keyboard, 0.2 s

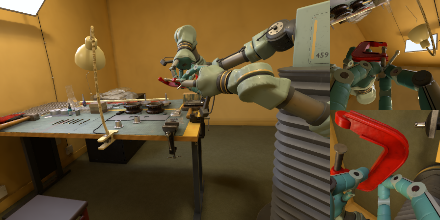R 63 93 741, -14 81 -56, 70 48 53, 13, tips 0 -33 146, 4 1 146, -6 1 146. L 61 63 626, -58 0 81, -81 6 -58, 5, tips 0 8 146, 14 -7 147, -7 -4 146. Camera 318, -2 24 97, 100 8 0

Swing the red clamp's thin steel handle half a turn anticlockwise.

R> z19 L> a1 f1 s1 i13 l18 x5
